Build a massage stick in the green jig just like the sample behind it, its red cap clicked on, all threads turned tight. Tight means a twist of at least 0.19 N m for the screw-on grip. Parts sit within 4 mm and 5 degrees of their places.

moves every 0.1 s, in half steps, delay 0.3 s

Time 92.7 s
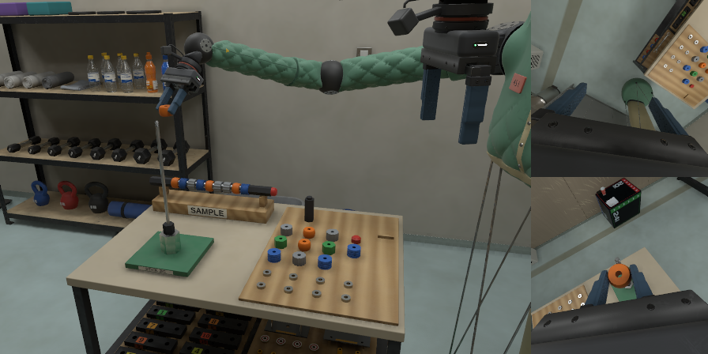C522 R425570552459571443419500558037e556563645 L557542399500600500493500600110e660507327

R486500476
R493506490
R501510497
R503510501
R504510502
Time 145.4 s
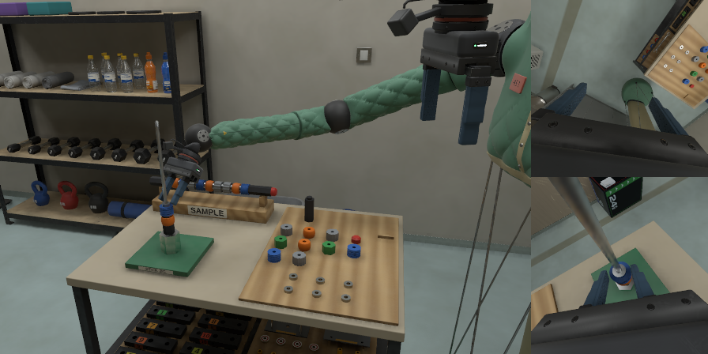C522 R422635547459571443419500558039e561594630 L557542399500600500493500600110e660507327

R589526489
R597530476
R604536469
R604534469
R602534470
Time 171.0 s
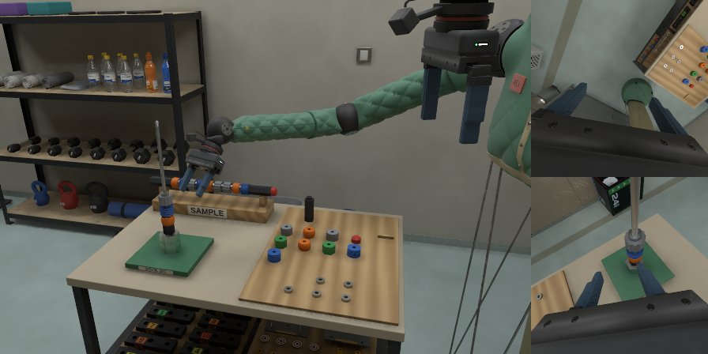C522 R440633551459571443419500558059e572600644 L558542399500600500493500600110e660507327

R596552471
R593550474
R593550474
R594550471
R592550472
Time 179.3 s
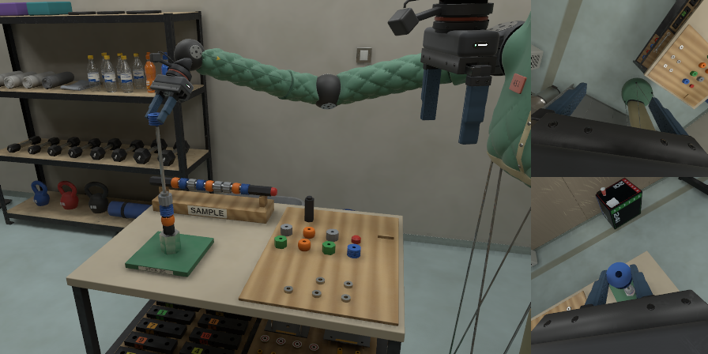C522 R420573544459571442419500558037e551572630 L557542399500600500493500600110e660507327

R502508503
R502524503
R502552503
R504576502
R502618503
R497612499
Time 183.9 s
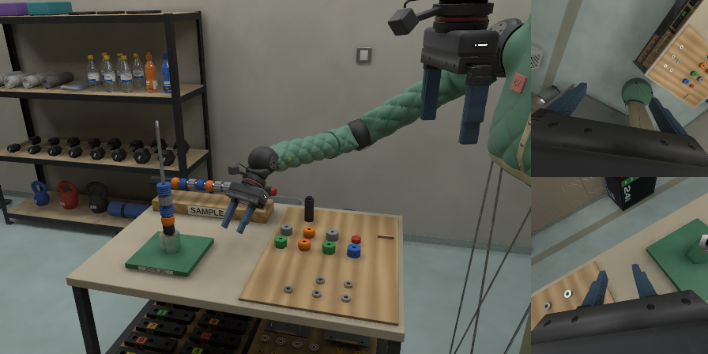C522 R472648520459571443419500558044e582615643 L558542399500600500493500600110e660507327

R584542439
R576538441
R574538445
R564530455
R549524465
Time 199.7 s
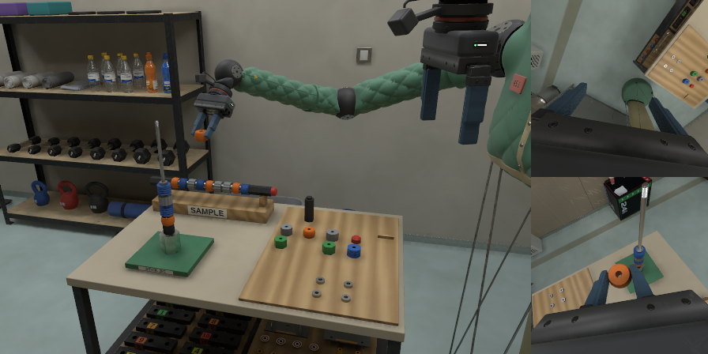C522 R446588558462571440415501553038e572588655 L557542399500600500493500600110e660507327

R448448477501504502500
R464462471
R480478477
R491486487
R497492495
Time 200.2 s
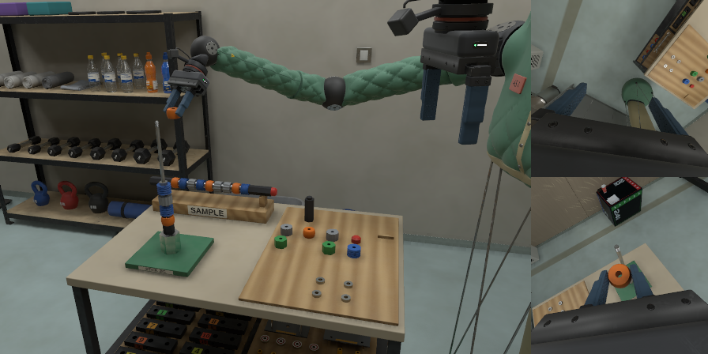C522 R428572556459571442418500558038e559576643 L557542399500600500493500600110e660507327

hold
hold
hold
R498498494
R492498484
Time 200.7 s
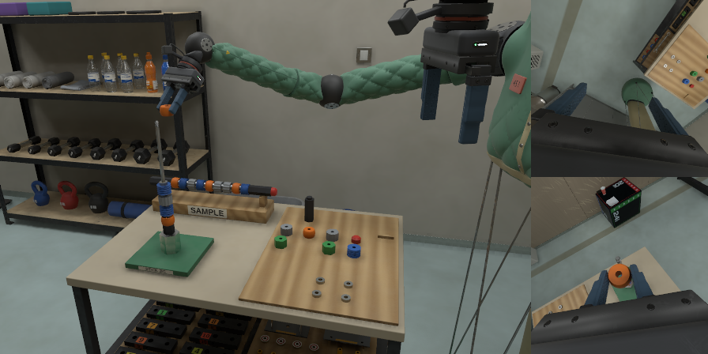C522 R426570553459571443418500558038e555574638 L558542399500600500493500600110e660507327

R485498474
R479498468
R481498472
R484500477
R491506489
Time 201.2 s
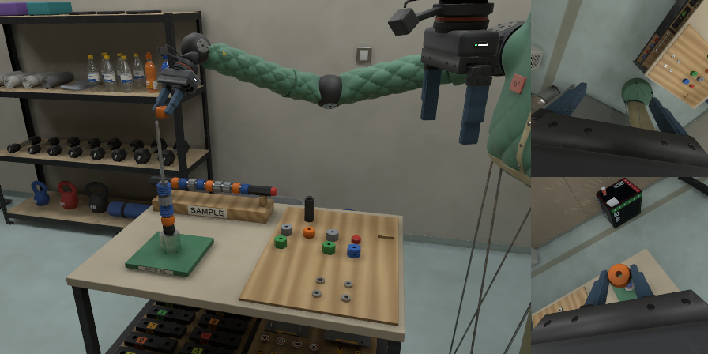C522 R423570548459571442418500558038e553573635 L558542399500600500493500600110e661507327

R498510497
R504510502
R504508502
hold
R503500501
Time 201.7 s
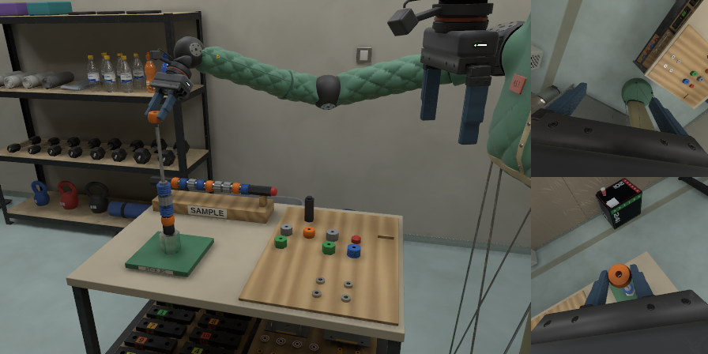C522 R420572544459571443418500558038e551572629 L557542399500600500493500600110e660507327

hold
hold
R502510503
R502526503
R502554503
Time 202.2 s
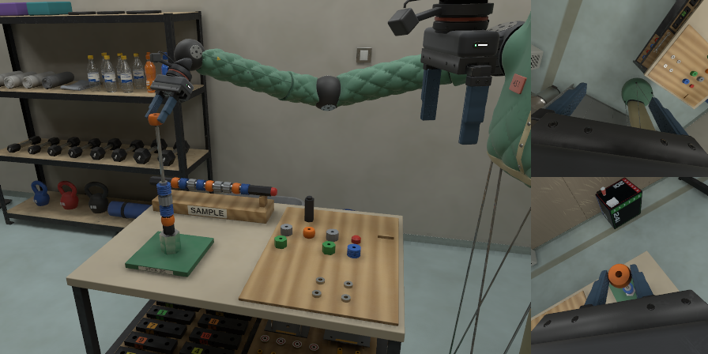C522 R420574544459571443418500558038e551573629 L557542399500600500493500600110e660507327

R503584505
R499624503e509554474
R498608501e511554473
R502600503
R506588506
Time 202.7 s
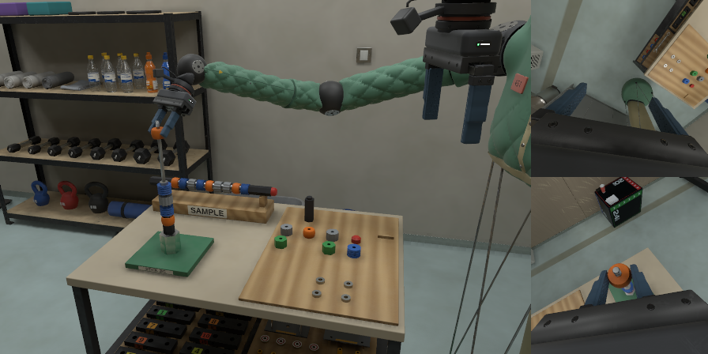C522 R420587544459571442418500558038e553578630 L558542399500600500493500600110e660507327

R508570504
R507558503
R502538503
R499526503499500498516
R501512502
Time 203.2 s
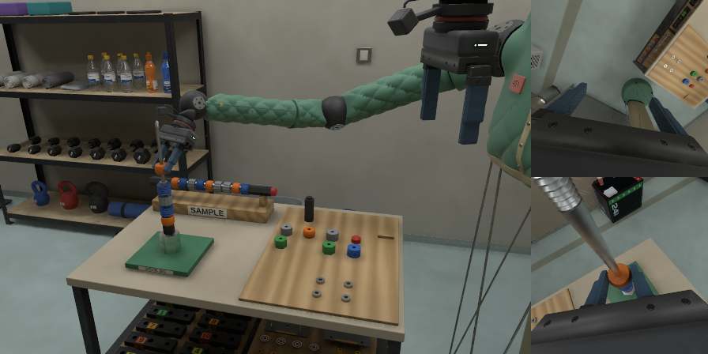C522 R420611544459571442418500558038e557590628 L558542399500600500493500600110e661507327

hold
hold
hold
hold
hold
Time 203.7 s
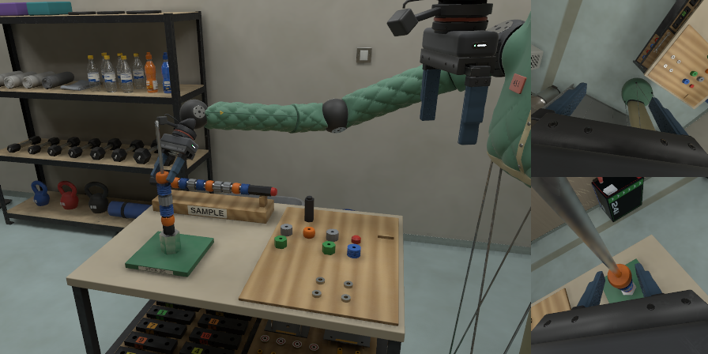C522 R420616544459571442418500558054e558593627 L557543399500600500493500600110e660507327

hold
R508496512
R518494524
R532492541
R545492549500500500490
R555500535500496500500
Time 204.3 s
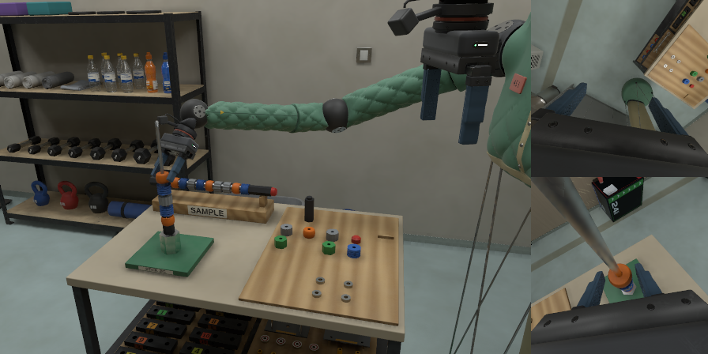C522 R420616544459571442418500558054e558593628 L557542399500600500493500600110e660507327

R562514514500492500500
R571526484500488500500
R580538465500486500500
R588542455500484500500
R589542457499482498500
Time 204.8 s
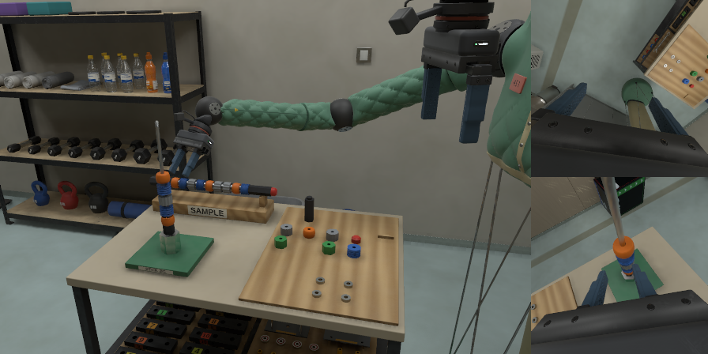C522 R432617552461571441417500556044e567596640 L558542399500600500493500600110e660507327

R590542459497482499500
R591544456498482501500e531542499
R591544456500482500500
R590542454499482498500
R591544456499482498500
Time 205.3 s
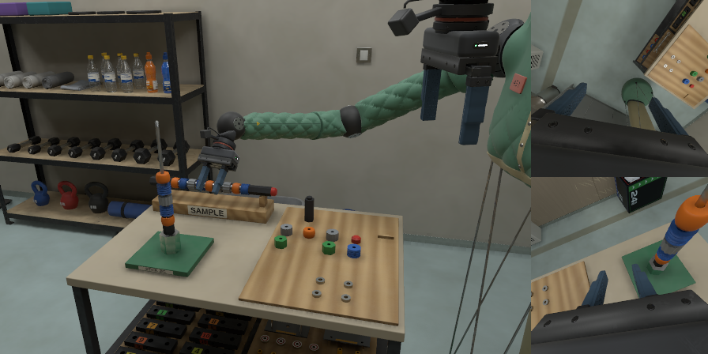C522 R454628541469571436410500544044e576604647 L557542399500600500493500600110e660507327

R589542457500482500500
R592544457500482500500
R592544457500484500500
R589542457500484500500
R589544457499482498500
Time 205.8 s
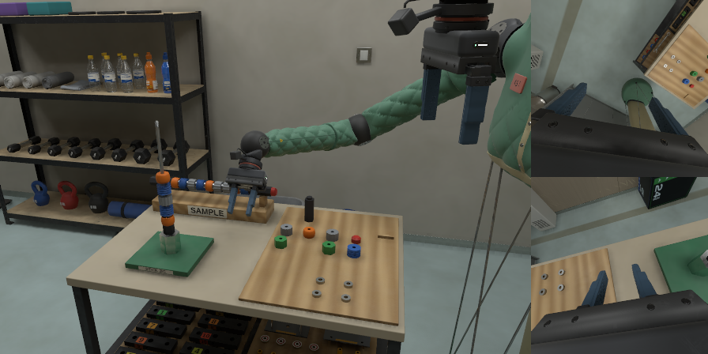C522 R477640529480571432404500529044e585613649 L557542399500600500493500600110e660507327

R589542457499482498500
R589542457500482500500
R591542456500482500500
R587540458500484500500
R584540460500484500500
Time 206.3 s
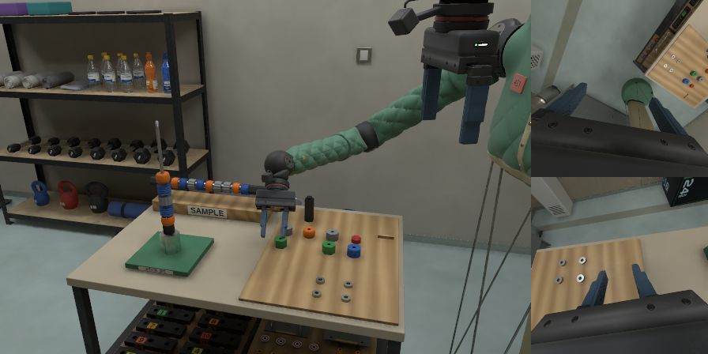C522 R501652517490571430401500514044e592620649 L558542399500600500493500600110e660507327

R576536466500486500500
R563528472500488500500
R550522478499492498500
R533514485499494498500
R520508491500496500500
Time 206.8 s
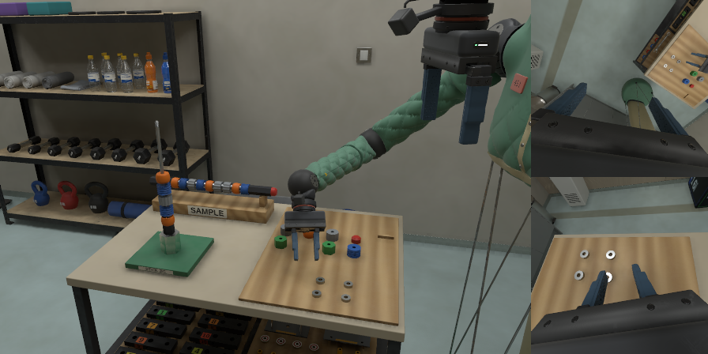C522 R523663506500571430400500499044e597626647 L558542399500600500493500600110e660507327

R511500498
hold
hold
hold
hold
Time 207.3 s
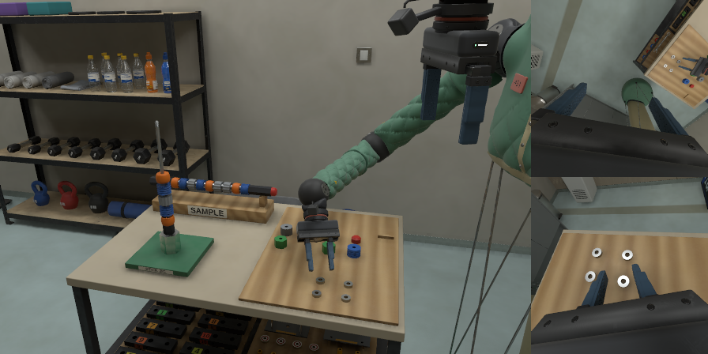C522 R531668502504571430400500494044e599628646 L557542399500600500493500600110e660507327

hold
R499498503
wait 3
R501508502
R501520502
R504532502
R504534502
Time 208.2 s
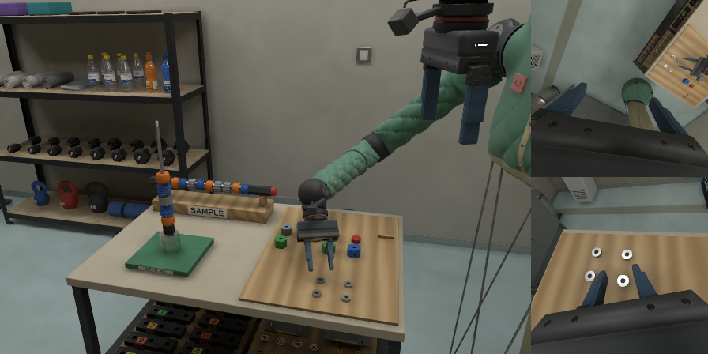C522 R530668502504571430400500494044e599628646 L557542399500600500493500600110e660507327

R504530502
R501518502
R501506502
hold
R501498502498500501468
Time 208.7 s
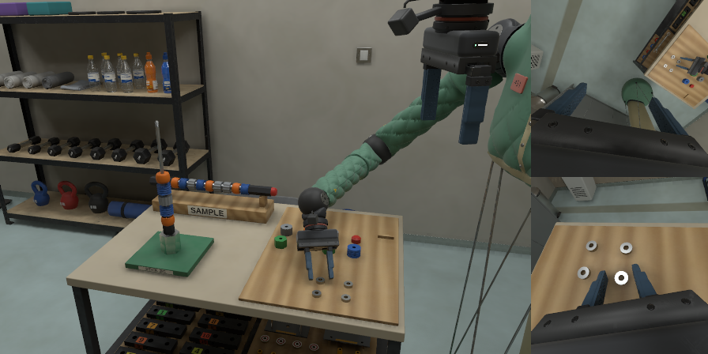C522 R531675502504571430400500494044e601631645 L557542399500600500493500600110e660507327

hold
hold
hold
R501496502
R501484502
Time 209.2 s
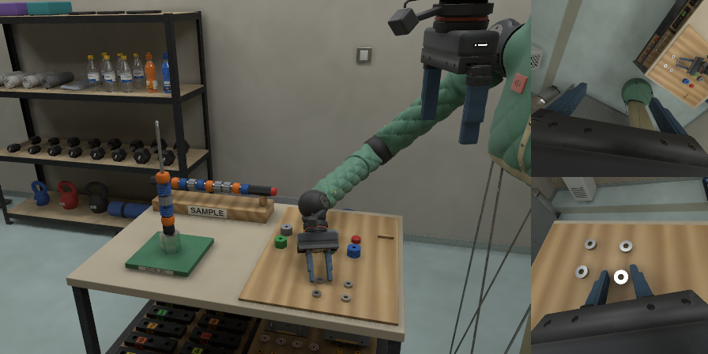C522 R531676502504570429400500494026e601631644 L558542399500600500493500600110e660507327

R501468502
R493440504
R483420511500504500500
R462414526500508500500
R441418535500512500500
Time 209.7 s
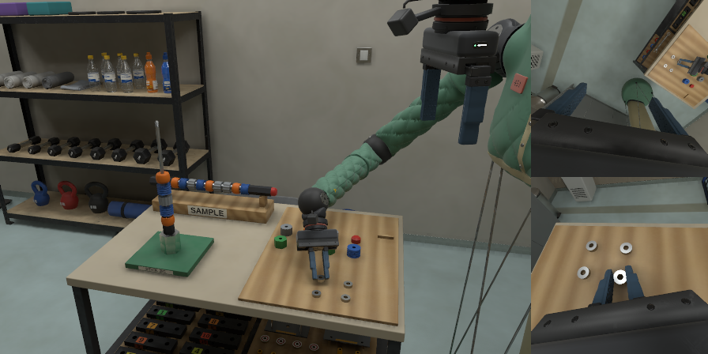C522 R530674502504571429400500494021e600630645 L557542399500600500493500600110e660507327

R427424542499514498500
R424426544500514500500
R423428547500514500500
R420424546500516500500
R424428544500516500500e472474497
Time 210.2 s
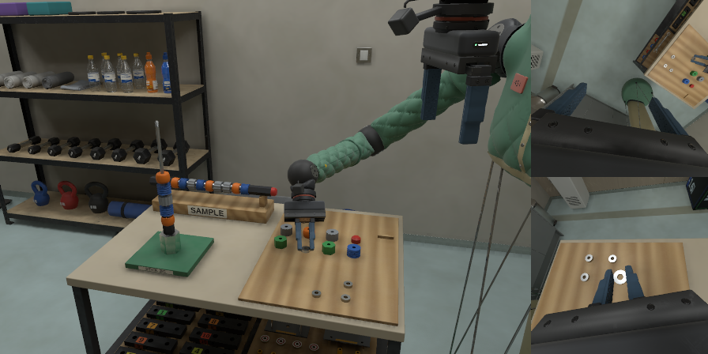C522 R518653509498571429400500503021e594622649 L558542399500600500493500600110e660507327

R422424545501516502500
R423428547500516500500
R421424548498516501500
R423428547498516501500
R422428545501516502500
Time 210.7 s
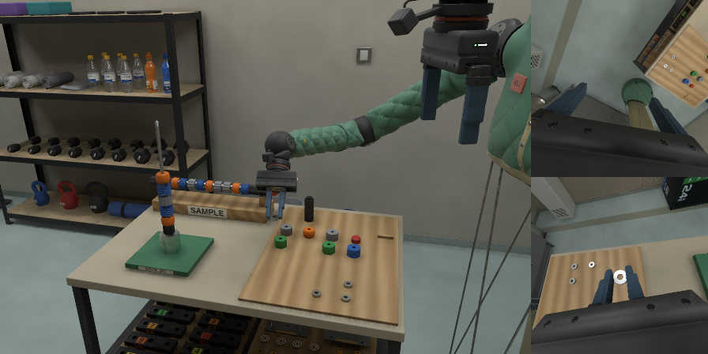C522 R497635520489571430401500516021e588613652 L557542399500600500493500600110e660507327

R422426545501516502500
R420424546500516500500
R423428547500516500500
R423426547500516500500
R423426547501516502500
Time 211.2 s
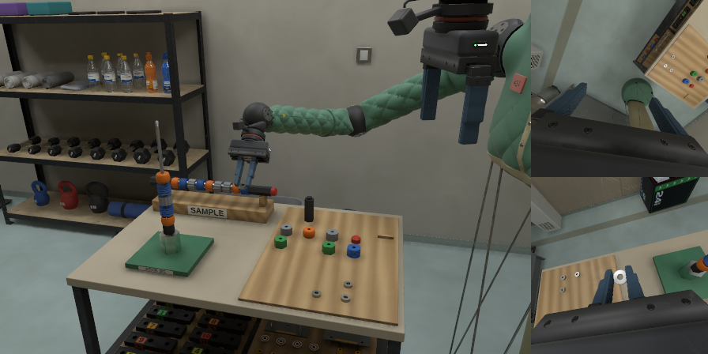C522 R476616532479571433405500530021e580604652 L557542399500600500493500600110e660507327

R423426547501516502500
R421426548498516501500
R425428546498516501500
R424426549500516500500
R425426546501516502500
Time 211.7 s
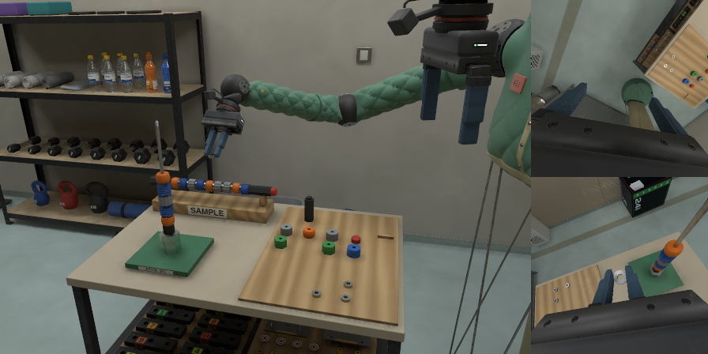C522 R455597544469571437410500543021e571593650 L557542399500600500493500600110e660507327

R427430532501514502500
R437438514500512500500
R450450490
R461462478501504502500
R475476473
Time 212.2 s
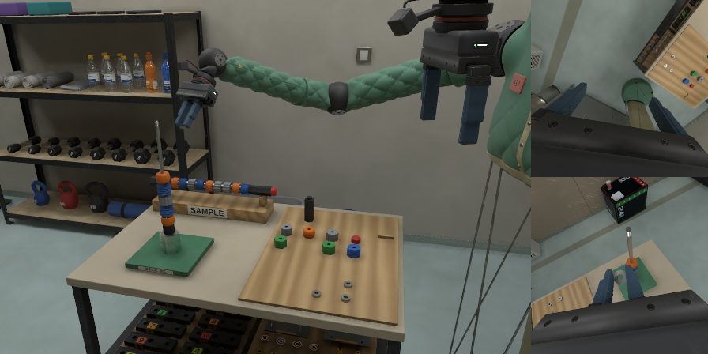C522 R434579555461571441417500555021e562580645 L557542399500600500493500600110e660507327

R487486485
hold
R501494502498500501500
hold
R504496502
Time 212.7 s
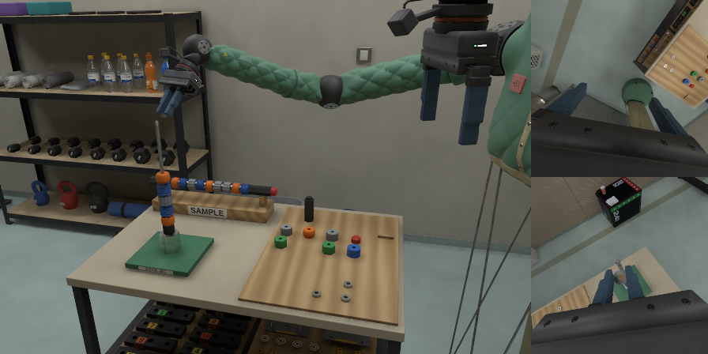C522 R424571550459571443419500558021e554573636 L557543399500600500493500600110e660507327

R503498501
R497498492
R490498482
R483498475
R481500472
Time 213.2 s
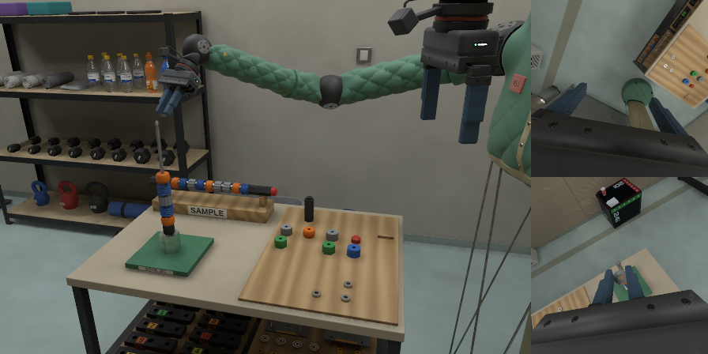C522 R424571550459571442419500558021e554574636 L558542399500600500493500600110e660507327

R488506479
R494510492
R501510502
R504510502
hold
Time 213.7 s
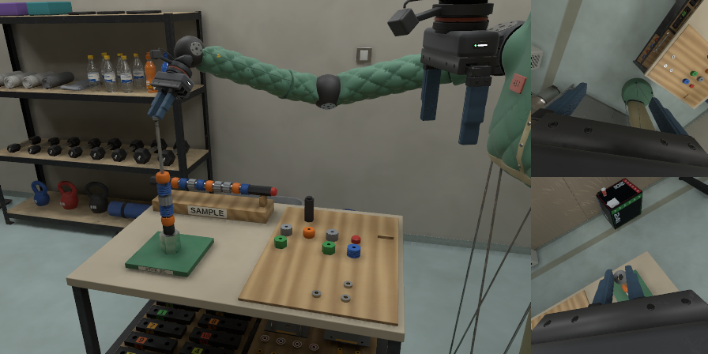C522 R420572544459571442418500558021e551572630 L557543399500600500493500600110e660507327

hold
hold
hold
R502508503e493510476
R502522503
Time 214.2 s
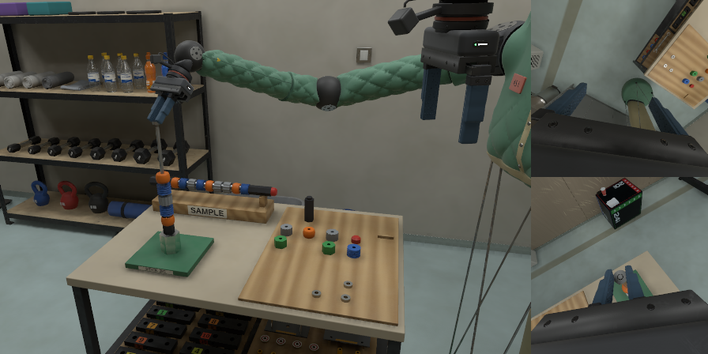C522 R420574544459571442419500558021e551573630 L558542399500600500493500600110e660507327

R502546503
R503566505
R501594502
R499592503
R502586503
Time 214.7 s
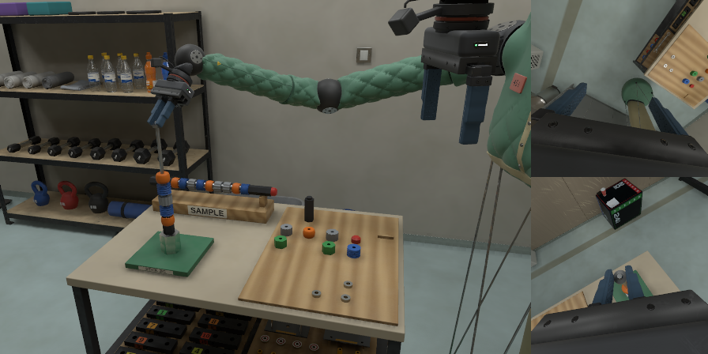C522 R420578544459570442419500558021e552576629 L558542399500600500493500600110e660507327

R505572504
R505560504
R502546503
R502532503
R502520503500500500518
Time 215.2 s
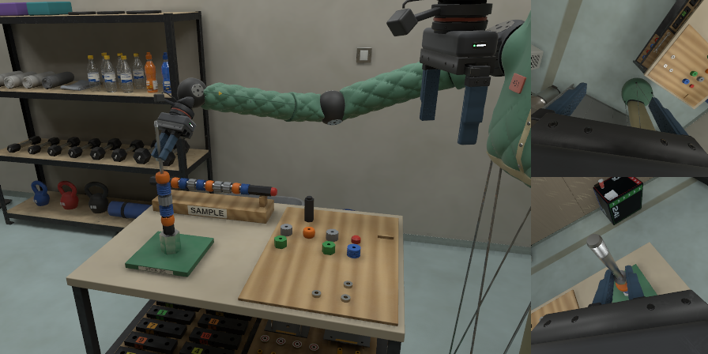C522 R419602544459571442419500558021e556587629 L557542399500600500493500600110e660507327

R502506503
hold
hold
hold
hold
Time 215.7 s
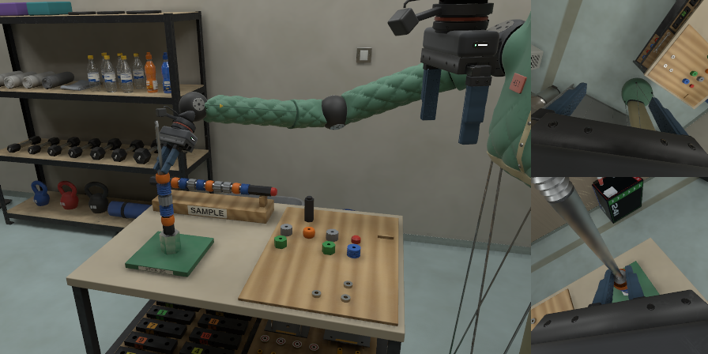C522 R420611544459571442418500558027e557590628 L557542399500600500493500600110e660507327

hold
R511496512
R520494525
R535494544
R552496552500500500520
R570508550e542528551
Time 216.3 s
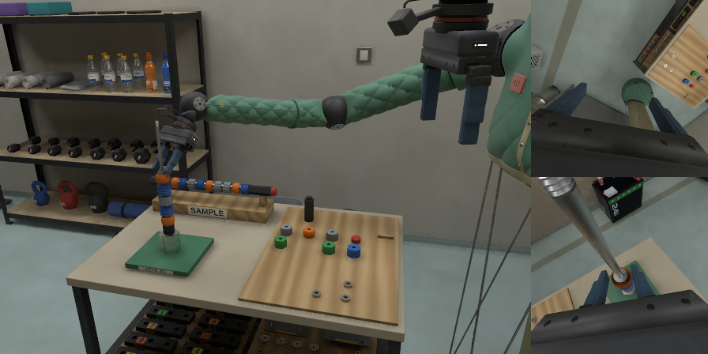C522 R421611545459571442418500558039e558590629 L557542399500600500493500600110e660507327

R580520533
R592536518
R598544509
R600548505
R597546505
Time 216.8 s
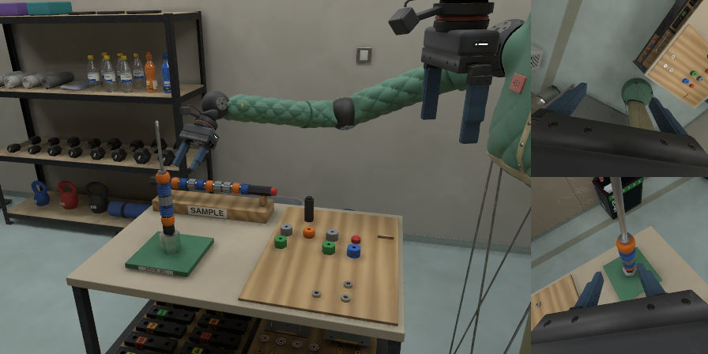C522 R437613555459571443419499558059e568595644 L558542399500600500493500600110e661507327

R601548507
R601546507
R601546507
R601546507
R601546507
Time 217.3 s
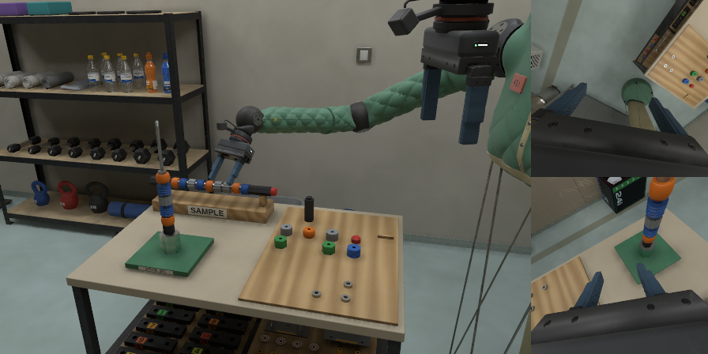C522 R462626556459571443419499558059e586603660 L558542399500600500493500600110e660507327

R598546506
R598546506
R603548506
R598546506
R601546507
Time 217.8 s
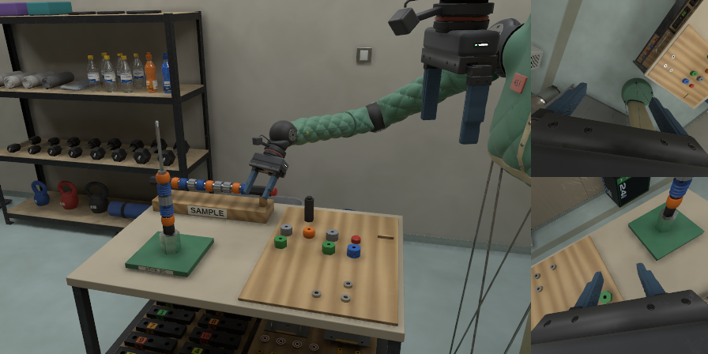C522 R489639558459571443419499558059e604607672 L558542399500600500493500600110e660507327

R598544506
R598546506
R601548507
R598546506
R593542505
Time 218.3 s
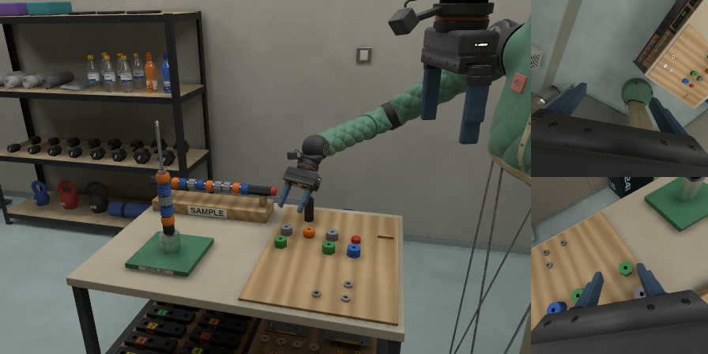C522 R515651559459571443419500558059e622608682 L558542399500600500493500600110e660507327

R585540505
R568532505
R555526504
R537516504
R524508503
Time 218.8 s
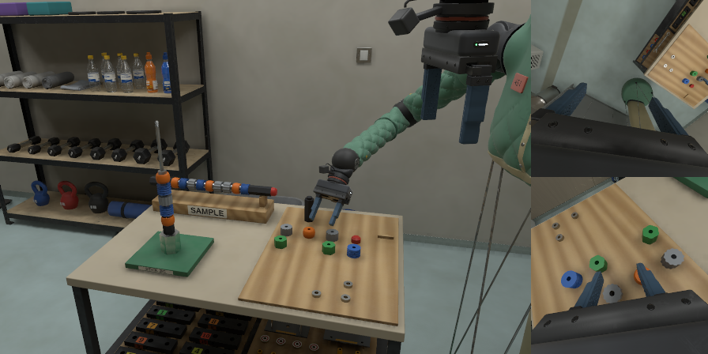C522 R539663560459571443419500558059e638608689 L558542399500600500493500600110e660507327

R511502502
hold
R503498501
hold
hold
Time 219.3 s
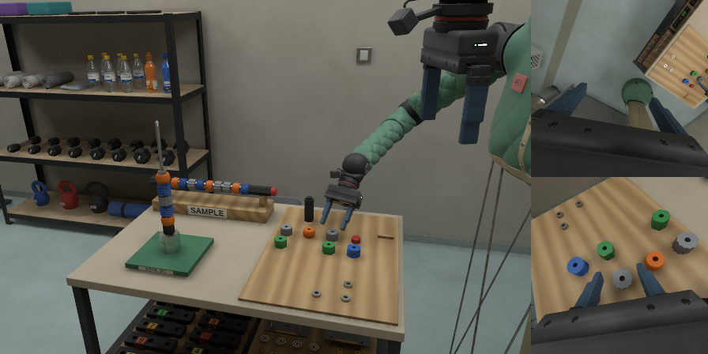C522 R546667560459571443419500558059e644607691 L557542399500600500493500600110e660507327

hold
R501508502
R501520502
R503532501e494512492
R503536501
R501530502
R502518503
R502508503
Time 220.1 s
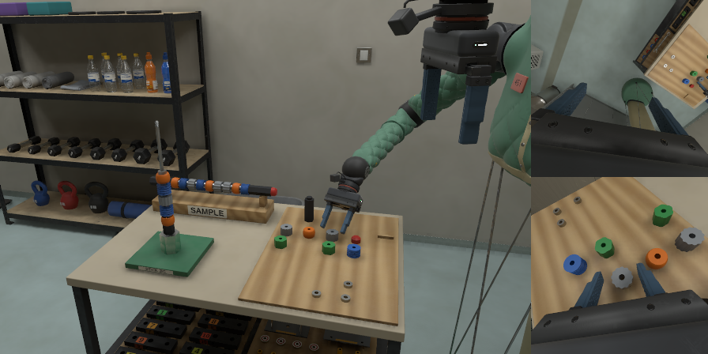C522 R546671560459571443418500558059e645609690 L558542399500600500493500600110e660507327

hold
hold
R501496502498500501468
hold
R501498502
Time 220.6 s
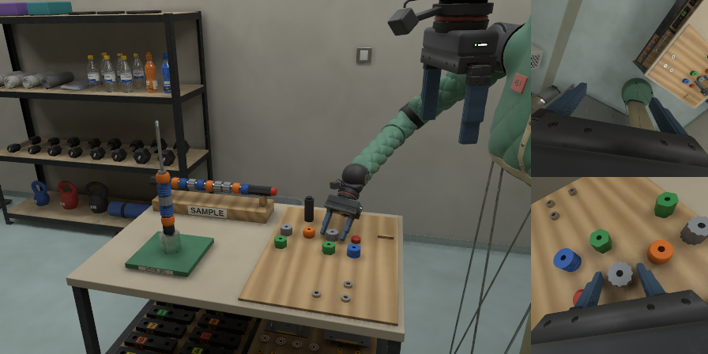C522 R546676560459571443419500558059e645611689 L558542399500600500493500600110e660507327

hold
hold
hold
R501496502
R501486502
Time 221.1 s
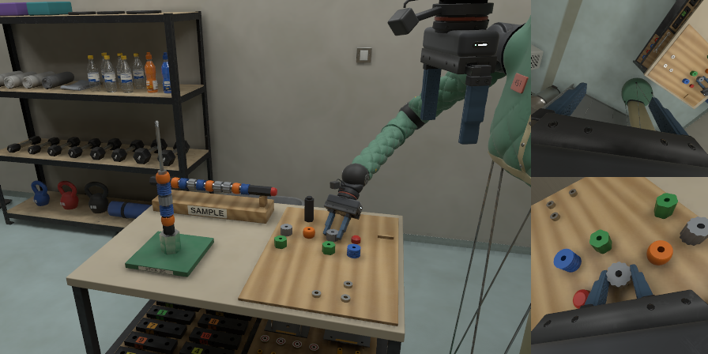C522 R546676560459570442419500558037e645610689 L558542399500600500493500600110e660507327

R501470502
R496446501
R486426500
R462420501
R441420501
R426428501
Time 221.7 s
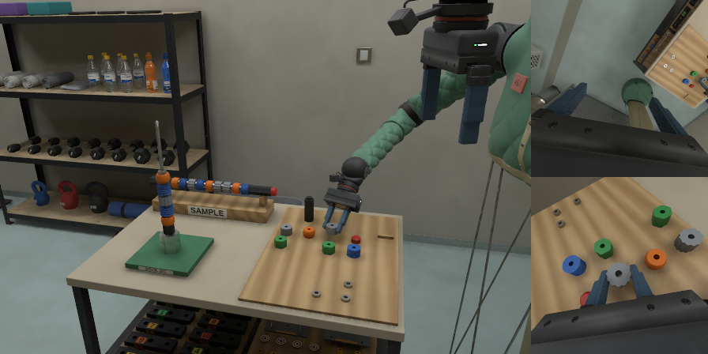C522 R545668560459570442419500558037e644608690 L558542399500600500493500600110e660507327

R421432500e436492483
R418432500500500500500
R417430503
R420430503
R419430501
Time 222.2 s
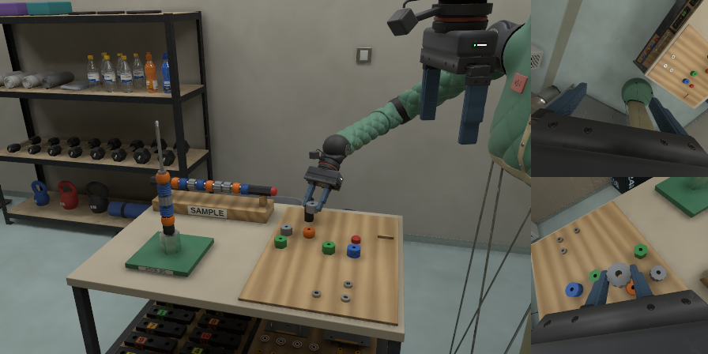C522 R527649560459570442418500558037e632604689 L557542399500600500493500600110e660507327

R416430501
R415430502
R417432503
R417430503
R417430503
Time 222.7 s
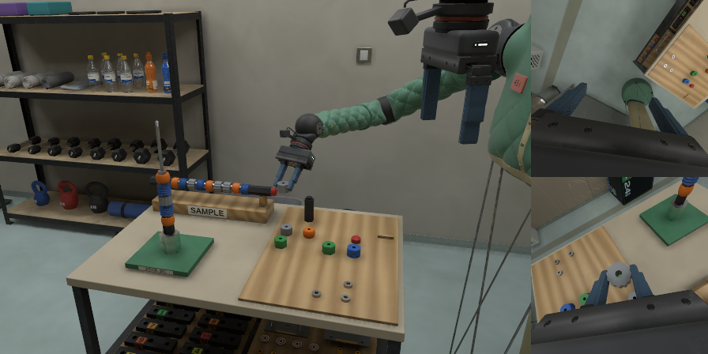C522 R505631560459571442418500558037e617603683 L558542399500600500493500600110e660507327

R417430503
R417430503
R417430503
R417430503
R419430501
